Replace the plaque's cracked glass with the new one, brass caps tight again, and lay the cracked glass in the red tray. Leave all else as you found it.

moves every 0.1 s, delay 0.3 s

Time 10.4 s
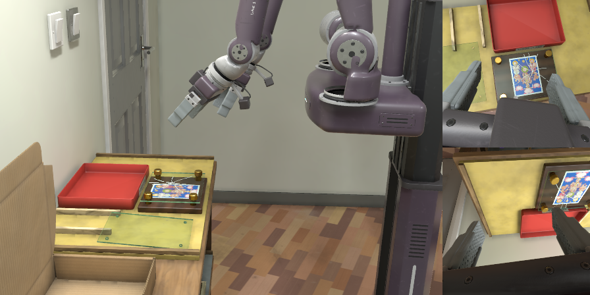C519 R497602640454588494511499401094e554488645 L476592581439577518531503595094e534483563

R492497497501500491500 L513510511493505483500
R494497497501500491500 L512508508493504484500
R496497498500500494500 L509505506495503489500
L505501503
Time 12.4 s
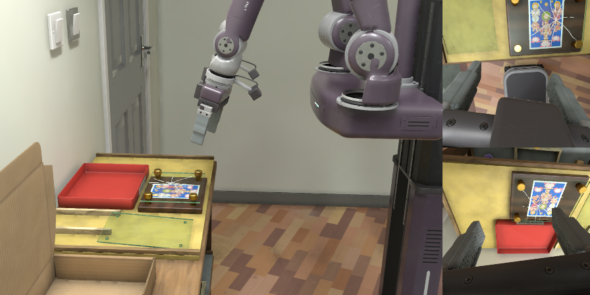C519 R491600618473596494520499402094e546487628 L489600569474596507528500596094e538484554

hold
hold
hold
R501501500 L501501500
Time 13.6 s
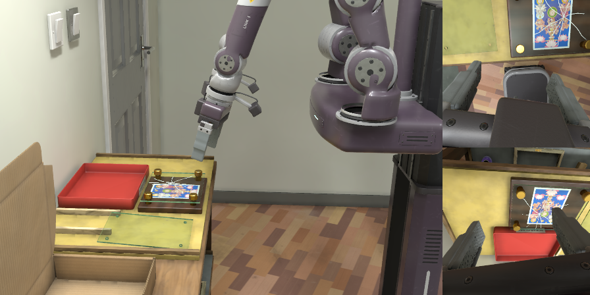C519 R491611617473596494521500402094e545496628 L489611568474596508528500596094e536493554

hold
hold
hold
hold
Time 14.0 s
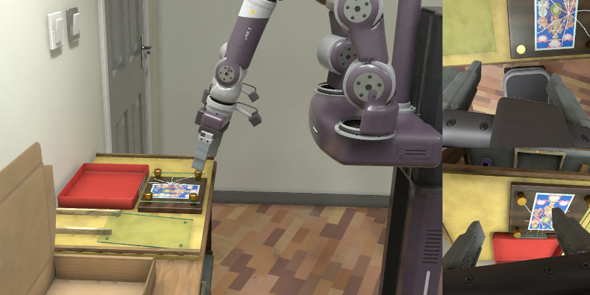C519 R492615617473596494521500402094e546503628 L490615568473596508528500596094e538499554

R500503499496516498494 L495503501495516499494
R499506499492533495488 L489506502491533498488
R496509498491542493500 L483509503489541498500
R495510497491544493475 L480510503489544498487
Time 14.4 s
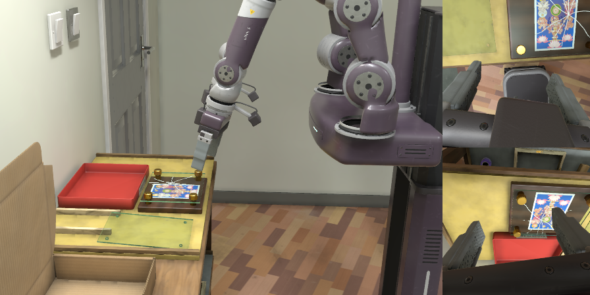C519 R491615617473596494518499402094e546503628 L489615568474596508530501595094e538499554

R496511497491547494500 L478512503489548498500
R496511497492549494469 L477512504490549497494
R496512497493552493500 L477512504491551497500
R495514497493553493488 L476512504492552498488
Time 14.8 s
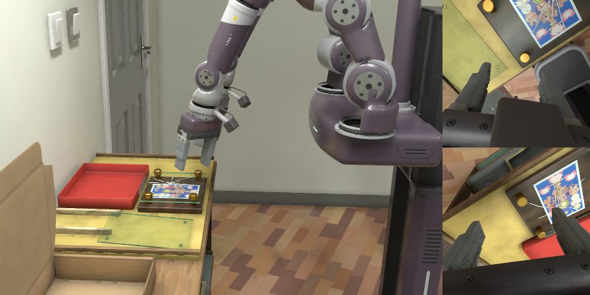C519 R490619616480598496464488407094e541506627 L482619569481598506575511565069e530504555

R495514497494553494500 L476512504493553498500
R495513497495553495494 L476512504494553497494
R495512497497552495500 L476512504495552498500
R496511497498551495500 L477512504496551498500
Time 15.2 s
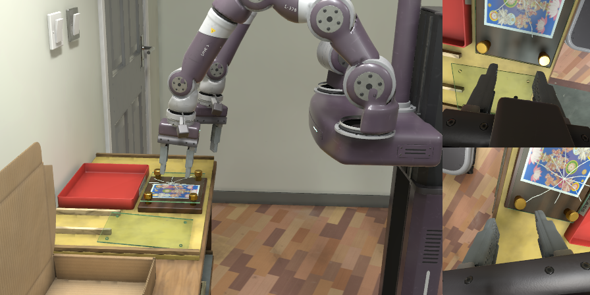C519 R487626614488599497406488469051e534511625 L471625571490599503598511484051e521513557

R497509497498549496500 L479510504497550498500
R497508498499547497500 L481509503498547498500
R498506498500545497500 L485507503499545498500
R499505498500539497500 L490505502499539498500
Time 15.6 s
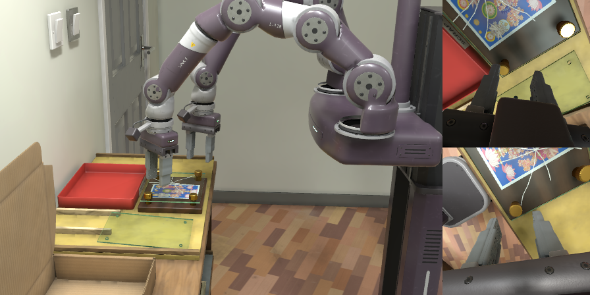C519 R485630613495600499407495536045e528517623 L461630572496600501566504425045e512525559

R500502499500523498500 L495502501500523499500
L499500501500508500500
R501499500500501500500 L501499500
hold
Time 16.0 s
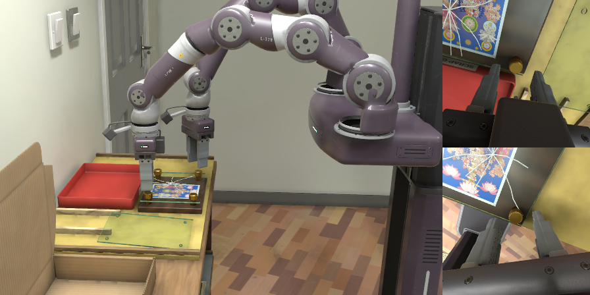C519 R484634612500600500451500587045e525520622 L454634573500600500502500400045e508534560

hold
hold
R502499500
L502499500
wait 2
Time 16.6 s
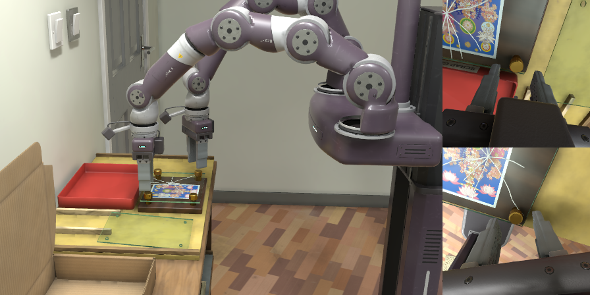C519 R483634612500600500454500589045e525521622 L454634573500600500500500400045e507535560

R501499500
hold
R501504500 L502504500
R502513499 L503512500
R502517499500500500489 L503516500500500500489
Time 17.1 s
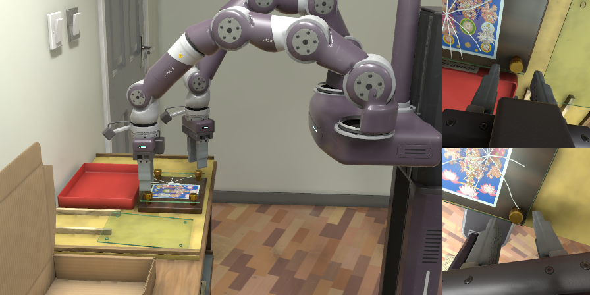C519 R484634612500600500454500589045e525521622 L454634573500600500500500400045e508534560

R502514500 L502514500
R502508500 L501509500
R501503500
L501499500
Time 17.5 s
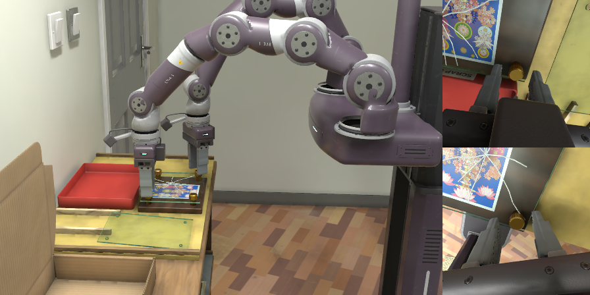C519 R484639612501600500454501589034e523524621 L454639574500600500500500400034e507537560

hold
R501499500500500501466 L501499500500500500466
hold
hold
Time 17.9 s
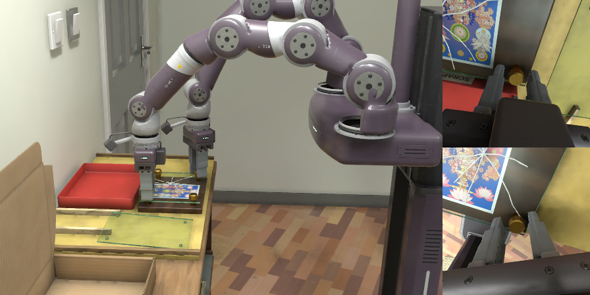C519 R484641612501600500454500589034e522526621 L455641574500600500500500400034e506539560

hold
R501499500500488500500 L501499500500488500500
R501499500500466500500 L501499500500466501500
R501499500500450500500 L501499500500450501500
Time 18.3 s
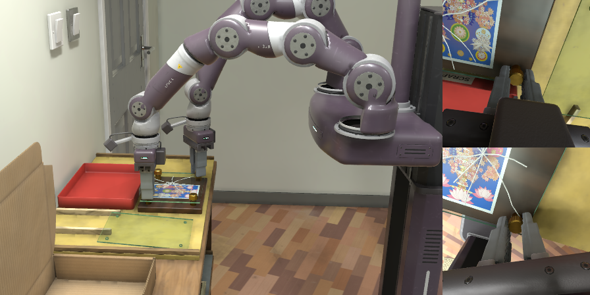C519 R484641612500600500454500589020e523526621 L455641573500600500500500400020e506539560

R501499500500445500500 L501499500500446500500
R500499500500445499500 L501499500500445500500
R500499500500445499500 L501499500499444500500
R500499500499445500500 L501499500499444500500
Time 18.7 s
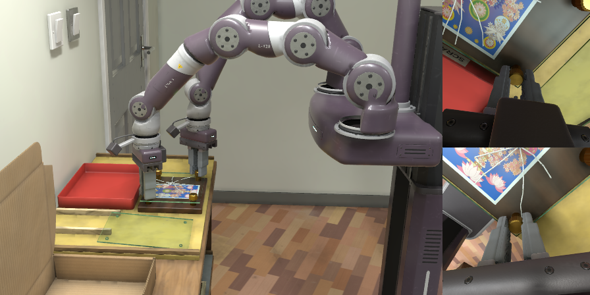C519 R484641612500600500421500561020e523526621 L455641573500600500542500409020e506539560

R500499500499444500500 L501499500499444500500
R500499500499444500500 L501499500499445500500
R500499500500444500500 L501499500499444500500
R500499500500445500500 L501499500500445500500
